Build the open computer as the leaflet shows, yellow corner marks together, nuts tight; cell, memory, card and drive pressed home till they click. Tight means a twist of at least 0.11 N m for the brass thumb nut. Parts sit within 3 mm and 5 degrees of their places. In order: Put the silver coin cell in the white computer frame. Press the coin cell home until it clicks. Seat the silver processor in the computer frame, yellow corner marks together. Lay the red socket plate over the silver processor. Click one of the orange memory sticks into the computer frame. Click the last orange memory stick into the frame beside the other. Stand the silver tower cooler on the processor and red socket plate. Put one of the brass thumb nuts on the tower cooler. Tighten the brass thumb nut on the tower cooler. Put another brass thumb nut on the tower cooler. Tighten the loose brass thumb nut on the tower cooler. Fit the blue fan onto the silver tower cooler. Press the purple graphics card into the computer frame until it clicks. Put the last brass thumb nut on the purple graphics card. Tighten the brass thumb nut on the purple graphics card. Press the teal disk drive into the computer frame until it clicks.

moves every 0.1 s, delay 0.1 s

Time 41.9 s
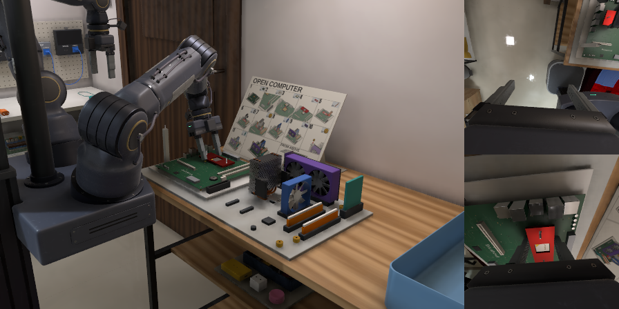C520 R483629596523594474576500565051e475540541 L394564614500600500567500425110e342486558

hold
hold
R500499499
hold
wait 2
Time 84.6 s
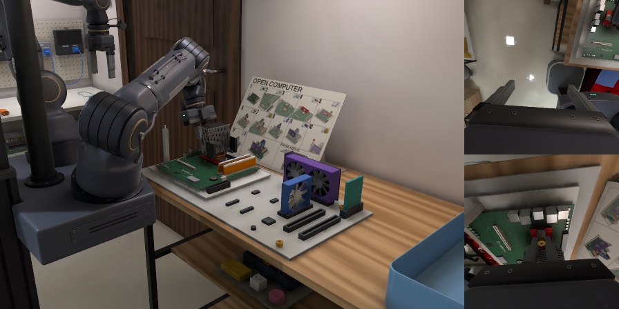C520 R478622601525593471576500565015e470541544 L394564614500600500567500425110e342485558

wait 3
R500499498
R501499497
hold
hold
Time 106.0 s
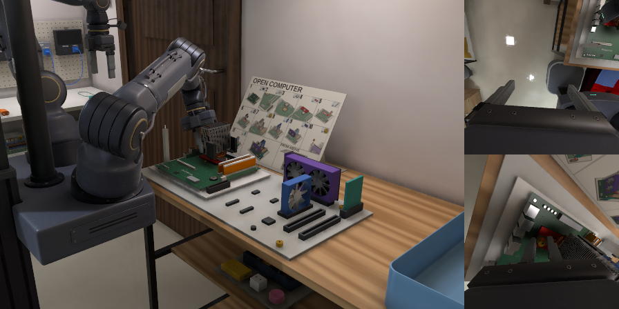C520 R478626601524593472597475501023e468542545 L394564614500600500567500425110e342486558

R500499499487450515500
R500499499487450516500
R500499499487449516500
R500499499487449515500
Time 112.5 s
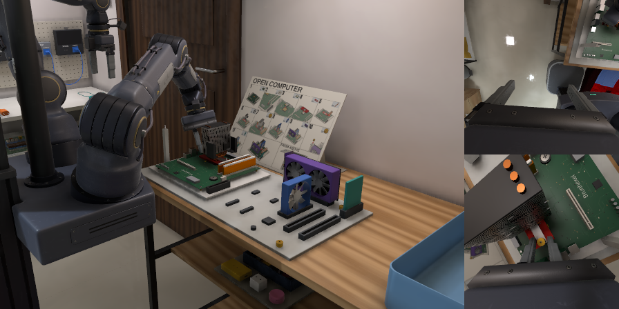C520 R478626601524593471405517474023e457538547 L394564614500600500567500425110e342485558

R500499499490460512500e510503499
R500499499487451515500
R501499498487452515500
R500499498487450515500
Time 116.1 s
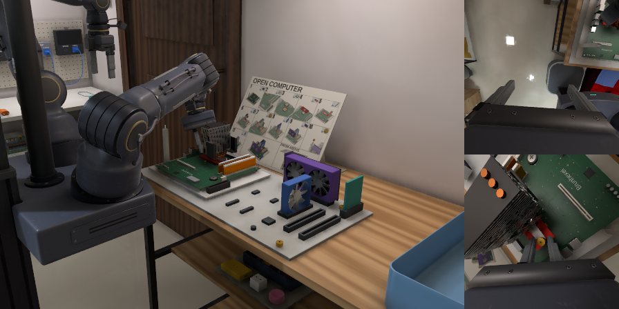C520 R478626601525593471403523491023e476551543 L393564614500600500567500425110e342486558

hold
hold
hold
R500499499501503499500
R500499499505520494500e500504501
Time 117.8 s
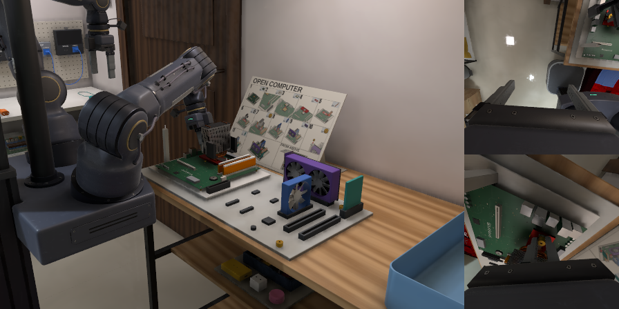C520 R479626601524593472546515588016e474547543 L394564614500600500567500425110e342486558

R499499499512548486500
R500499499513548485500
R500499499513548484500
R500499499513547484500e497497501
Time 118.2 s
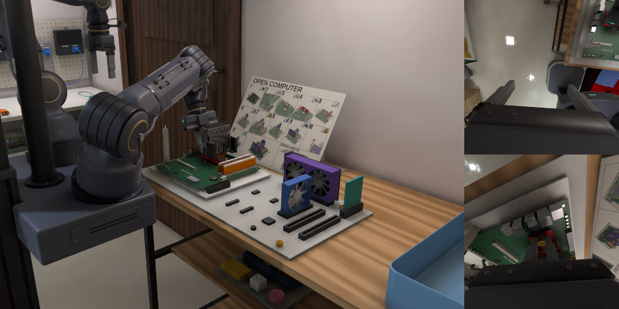C520 R478626600523593471594487533015e473546544 L394564614500600500567500425110e342486558

R500499500513548483500
R500499500513549483500
R500499499513548484500
R500499499513548484500
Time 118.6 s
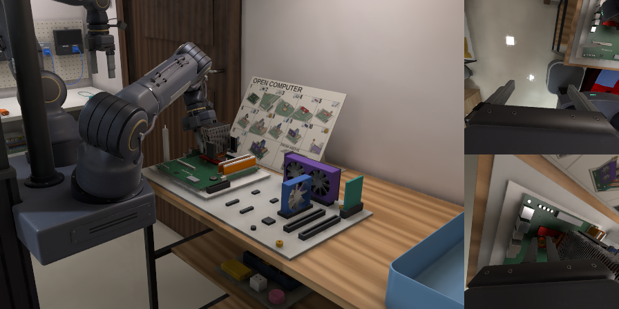C520 R478626600523593471580465451017e470543544 L394564614500600500567500425110e342486558

R500499499513548484500e496499503
R500499499512547485500
R500499499513549485500
R500499499513549484500
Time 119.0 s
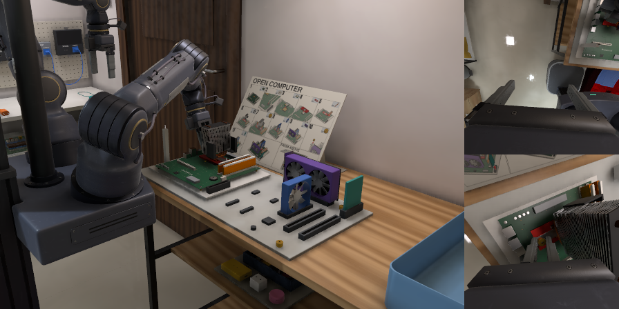C520 R478626601524593471528465410016e469543545 L394564614500600500567500425110e342485558

R500499499513549484500
R500499499513548485500
R500499499512546486500e496499500
R500499499507529492500
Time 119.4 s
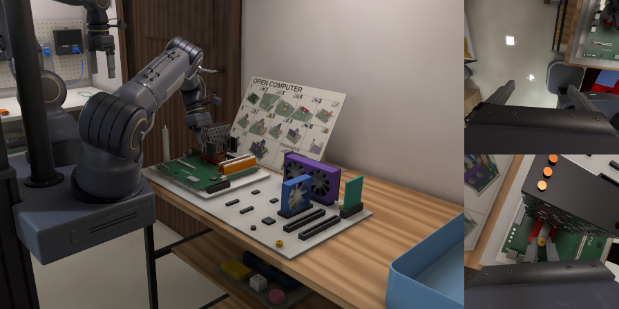C520 R478626601525593472453486413016e466540545 L394564614500600500567500425110e342485558

hold
R500499499500502499500
hold
R500499499500501500510
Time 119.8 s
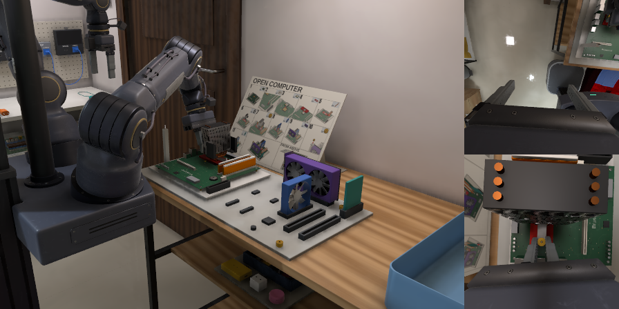C520 R478626601525593472432495426015e465540545 L394564614500600500567500425110e342486558

R500499499500500500508
R500499499500500500500
hold
hold
hold
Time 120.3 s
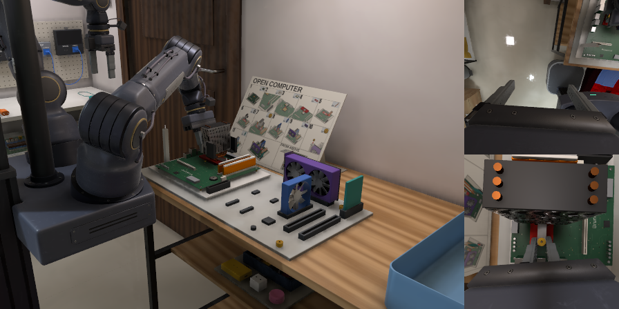C520 R478626601525593472432496427023e465540545 L394564614500600500567500425110e342486558

hold
hold
R500486498
R500471499500499500500
R500458499500496500500
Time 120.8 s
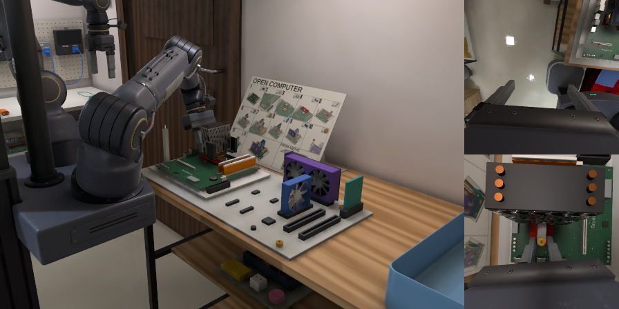C520 R478624601525593471432495427023e465539545 L394564614500600500567500425110e342486558

R500449499500493500500
R501446498500489500500
R503447495500484500500
R506455486500482500500e509465475
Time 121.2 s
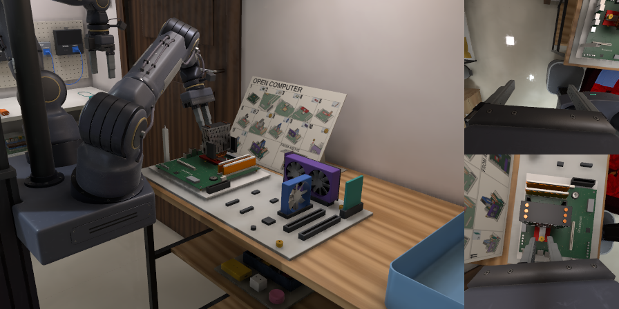C520 R479600601529593475443496418023e464523538 L394564614500600500567500425110e342486558

R510466475500482500500
R514484465501481500500
R516499459501481500511
R516508458500482500500
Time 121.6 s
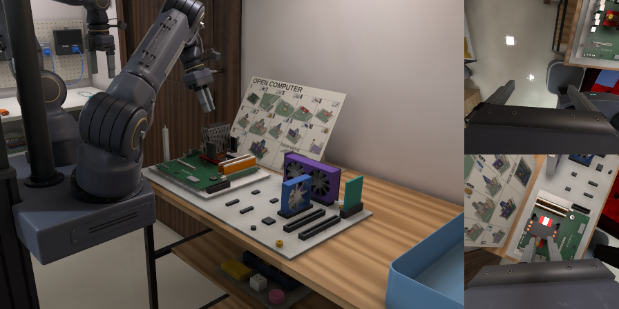C520 R483589591534593484466497406023e470510526 L394564614500600500567500425110e342485558

R515512459500481500500
R515513458500481500500e517484462
R515513459500482500500
R515513459500482500500
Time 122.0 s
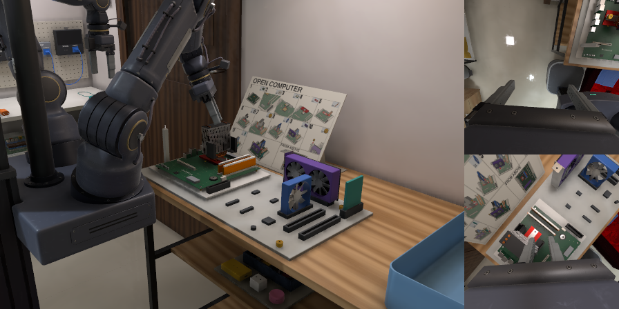C520 R490594573537593495494497400034e477500508 L394564614500600500567500425110e342485559

R515513458500481500500
R515513458500481500500
R515514458500481500500
R514513459500482500500
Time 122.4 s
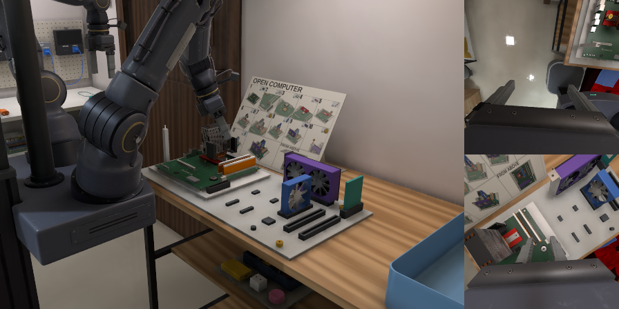C520 R497600555537593506523498403034e481495492 L394564614500600500567500425110e342485558

R514513459500482501500
R515513458500481501500
R514514458501481500500
R514514458501481500500
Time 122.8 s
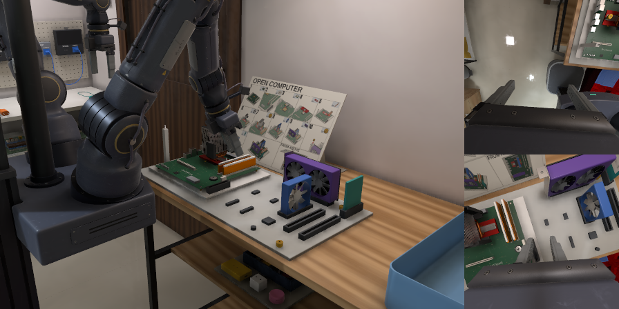C520 R503606538533593517550498413034e482492476 L394564614500600500567500425110e342485559

R514513458500481500500
R514513459500481500500
R513512461500482500500
R511511464500484500500
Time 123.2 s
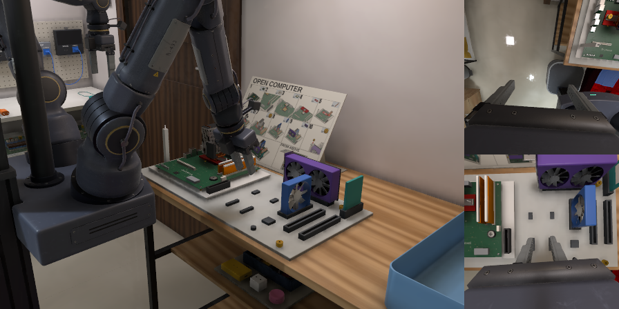C520 R509612520527593527572499431034e481492464 L394564614500600500567500425110e342485559

R510509469500486500500
R509509472500487500500
R509509471500487500500
R509509470500486500500e505517460
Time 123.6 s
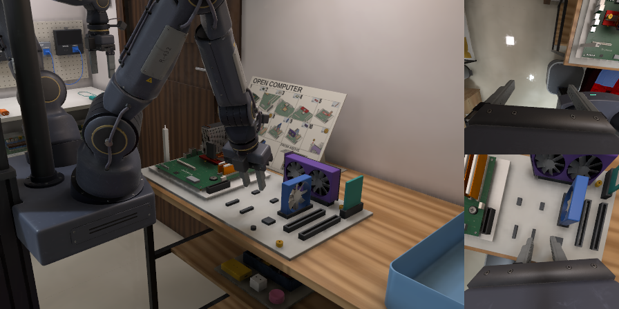C520 R514617506520593532586500449034e484496450 L394564614500600500567500425110e342485559

R510510468500486500500e502519461
R512512462500484500500e499523458
R514514455500483500500e496527454
R514515453500486500500e494527457
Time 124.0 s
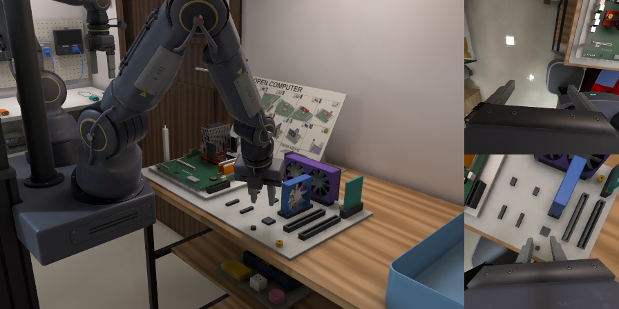C520 R519621492512593536595500468034e485505432 L394564614500600500567500425110e342486559

R514515454500491500500e493526463
R512511463500495499500e493520474
R508507476499498499500e495512485
R504504487499499500500e498505494
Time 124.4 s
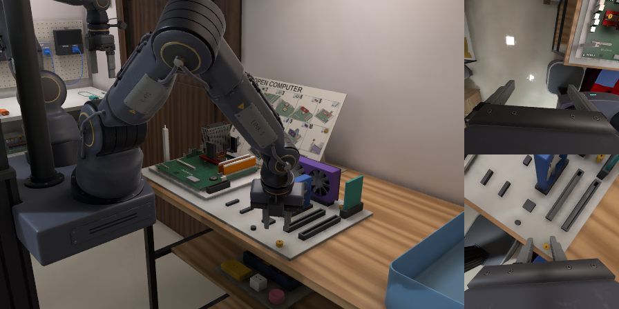C520 R525627473506592538599500483034e482515416 L394564614500600500567500425110e342485559

R500501496e500501499
hold
hold
hold
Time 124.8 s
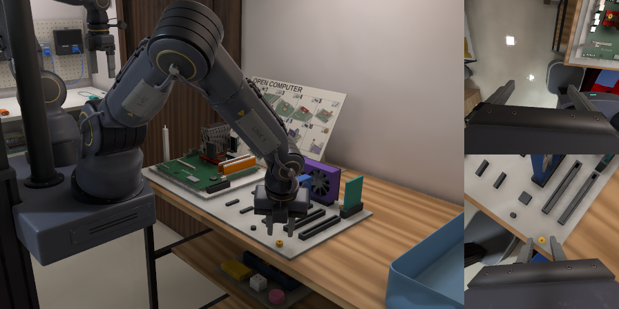C520 R526628470506593537599501484034e481517414 L394564614500600500567500425110e342486559

hold
R499500501
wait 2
R499500500
R499508500
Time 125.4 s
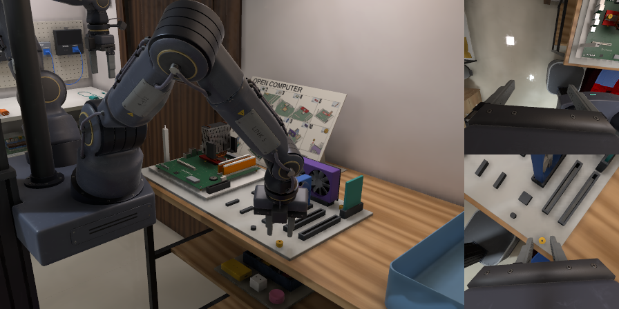C520 R526629470506593537599500484034e481517414 L394564614500600500567500425110e342486559

R500515500
R500516500
R499513500
R499507500
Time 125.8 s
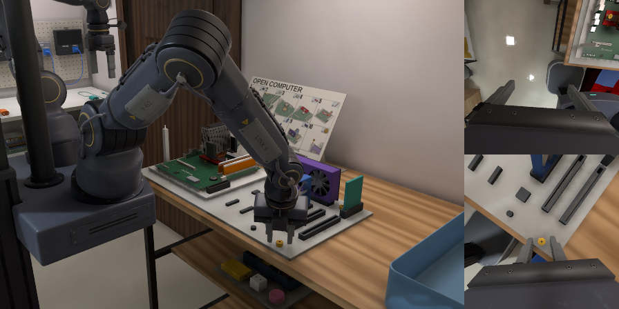C520 R526634470506593537599500484034e484520414 L394564614500600500567500425110e342486559

hold
R499499500
R499499500500500499466
hold
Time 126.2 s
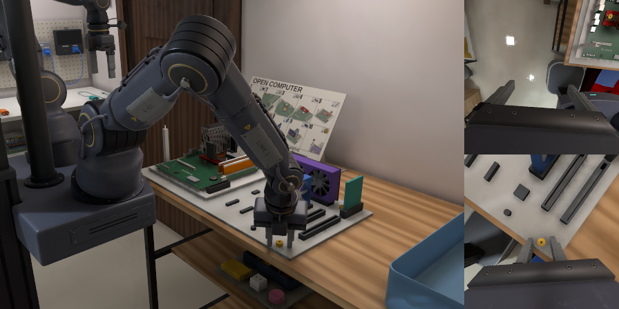C520 R526636470506593537599500484034e486522414 L394564614500600500567500425110e342486559

hold
hold
hold
hold
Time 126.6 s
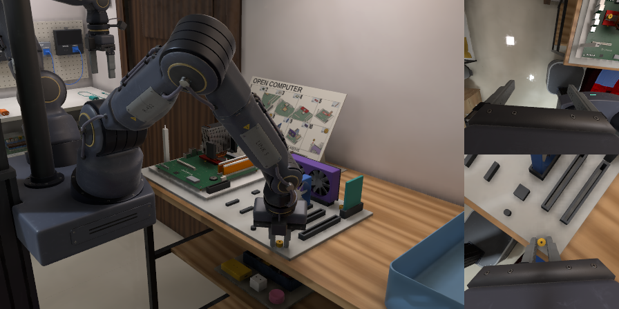C520 R526636470506593537599500484016e485522414 L394564614500600500567500425110e342486559

hold
hold
R498489505
R496480513500499500500
R491482528499496500500
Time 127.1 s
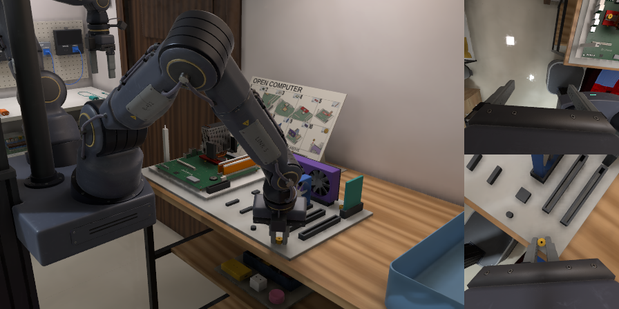C520 R526633472506593537599500484015e485520414 L394564614500600500567500425110e342486559

R487488543500493500500
R486491549500491500500
R485491550500489500500
R485491550500488500500
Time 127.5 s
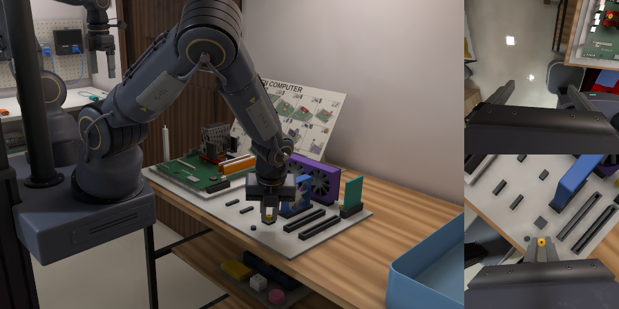C520 R520628490502593537600500495015e489514424 L394564614500600500567500425110e342486559

R485491551500487500500
R485491549500487500500
R485491549501487500500e518506526
R485491550501487501500e519508527
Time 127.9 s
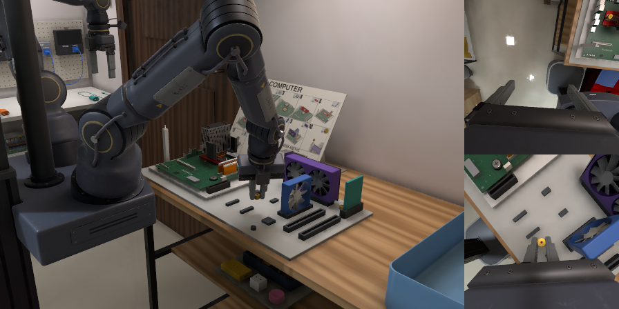C520 R514624512495593537599500515015e497513438 L394564614500600500567500425110e342486559

R486491549500488500500e518508530
R485491549500488500500e516508533
R485491549500488500500e515510534
R485491549500488500500
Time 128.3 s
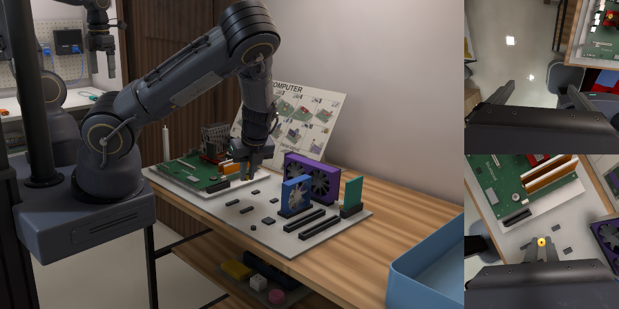C520 R508621534487593535594500533015e505517451 L394564614500600500567500425110e342485559

R485491549501487500500
R485491548501487500500
R485491548500488500500
R485491549500488500500
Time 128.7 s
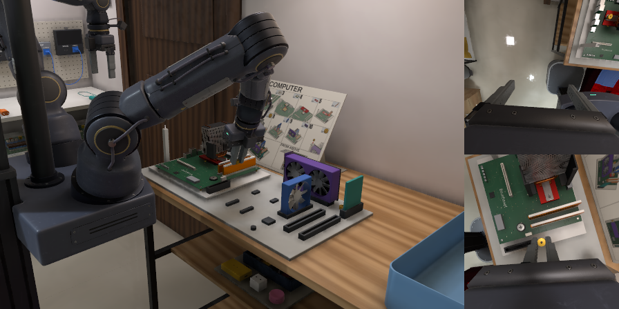C520 R502617556481593532586501551015e511522468 L394564614500600500567500425110e342486558

R486492549501489500500
R487498545501491499500
R488506540500494499500
R493514524500497500500
